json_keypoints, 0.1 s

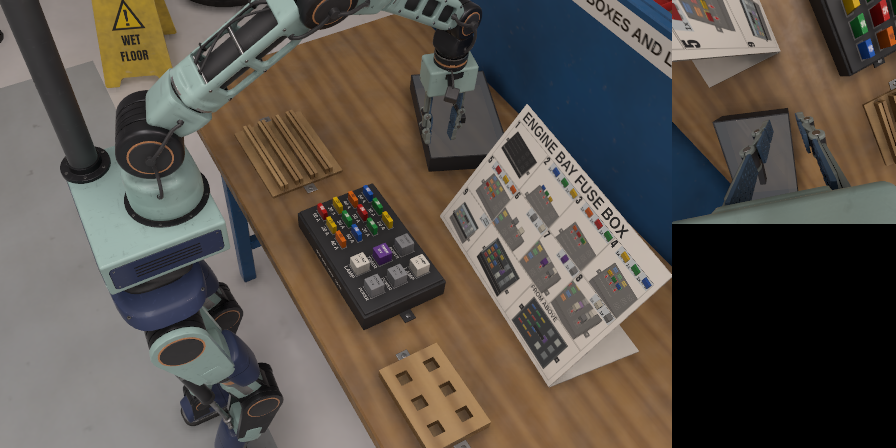R 602 -7 129, 0 0 -100, -97 25 0, 42. Base. Camera -72 -873 1156, 28 56 -78, 89 -45 -1
{"arm": {"points": [601.9, -7.6, 249.2, 631.9, -15.0, 129.1, 571.9, 0.3, 129.2]}, "base": [0.0, 0.0, 0.000]}

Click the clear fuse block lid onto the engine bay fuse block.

{"arm": {"points": [641.9, 27.1, 248.2, 673.0, 19.0, 128.5, 613.5, 36.4, 127.9]}, "base": [-0.1, -0.1, 0.000]}
